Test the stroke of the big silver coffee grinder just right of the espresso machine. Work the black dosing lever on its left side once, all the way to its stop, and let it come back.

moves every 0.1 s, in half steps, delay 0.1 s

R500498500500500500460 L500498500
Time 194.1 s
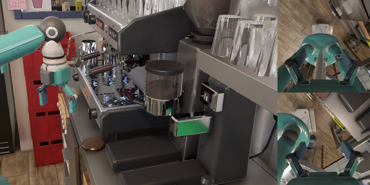C522 R445603469500600500590500457096e383579459 L362603552500600500590500457096e301580538

R512496510503504495460
R530492526511510490460
R549490541518514485460
R565488554521518482460
R573488561523520480460
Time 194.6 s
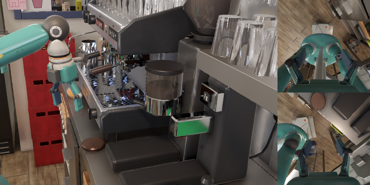C522 R453602476509599509586497450064e385579459 L362603552500600500590500457096e301580538

R575488563523520480460
R575490561523520478460
R575490561523520478472
R576492559523520480500
R576496559523520480500
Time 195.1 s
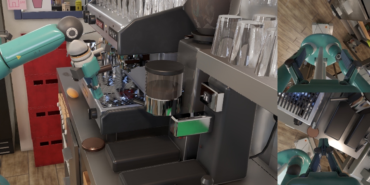C522 R473600493530592525574494433000e394580462 L362603552500600500590500457096e301580538

R578500556523520478500
R578504554523520478500
R573508549523520478500
R567512542523520478500
R553512530519518481500
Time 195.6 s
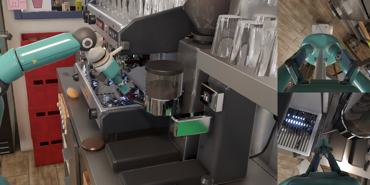C522 R494601508552578536559497420000e401582465 L362603552500600500590500457096e301580538

R538512520514512486500
R522508511509508491500
hold
hold
hold
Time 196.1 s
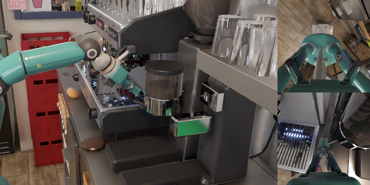C522 R501604512561569537552500415000e401582465 L362603552500600500590500457096e301580538

hold
hold
R500496498
hold
hold
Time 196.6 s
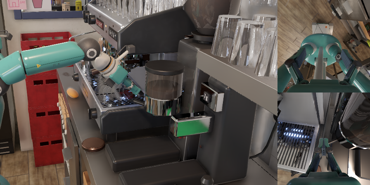C522 R501604512561569537552500415000e401582465 L362603552500600500590500457096e301580538

R502500502
R512514510
R521530517
R527538520
R525530516
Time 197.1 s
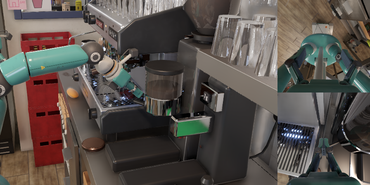C522 R504608514561570537552500415000e403582466 L362603552500600500590500457096e301580538

R511518504
R496506490
R484500476
R478498465
R476498453
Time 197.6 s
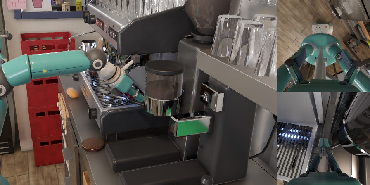C522 R505612513562569538552500415000e403582466 L362603552500600500590500457096e301580538

R479500447
R486500448
R492502453
R496502464
R500502474
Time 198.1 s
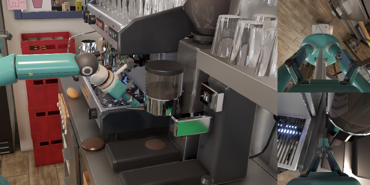C522 R501612501562569538552500415000e396580464 L362603552500600500590500457096e301580538

R501502484
R500500490
hold
R501500494
R501500496
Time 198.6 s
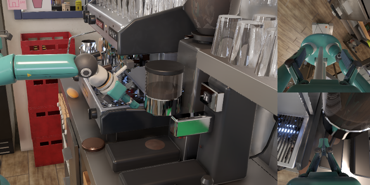C522 R501612499562569538552500415000e395580464 L362603552500600500590500457096e301580538

R502500512
R503500530
R510498547
R517498554
R523498553
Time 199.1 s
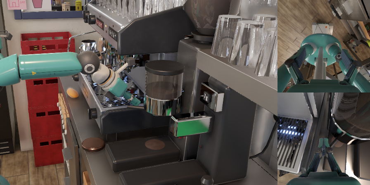C522 R502612506562569537552500415000e397581464 L362603552500600500590500457096e301580538

R526498547
R518496534
R505488517
R483472495
R462456478500498500540
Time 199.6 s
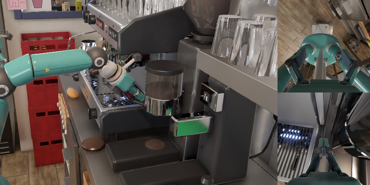C522 R506611515561570537552500415000e405583467 L362603552500600500590500457096e301580538

R441454461500498500540
R429458451500500500540
R422466442500500500540
R422476442500500500540
R435484450500500502540
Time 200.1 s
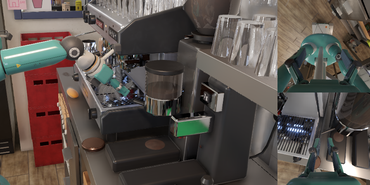C522 R488600502562569538553500415028e389580459 L362603552500600500590500457096e301580538

R454490465500500502540
R477496481500500502540
R493498495500500500533
R500498500
hold
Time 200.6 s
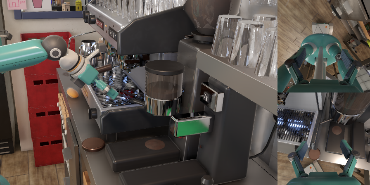C522 R480599496562569538552500415096e378580456 L362603552500600500590500457096e301580538

hold
hold
hold
hold
hold
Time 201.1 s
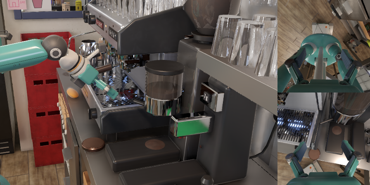C522 R480599496561569538552500415096e378580456 L362603552500600500590500457096e301580538

hold
hold
hold
hold
hold
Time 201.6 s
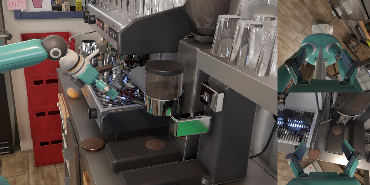C522 R480599496561569538552500415096e378580456 L362603552500600500590500457096e301580538

hold
hold
hold
hold
hold
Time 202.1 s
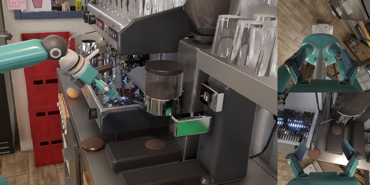C522 R480599496561569538552500415096e378580456 L362603552500600500590500457096e301580538

done
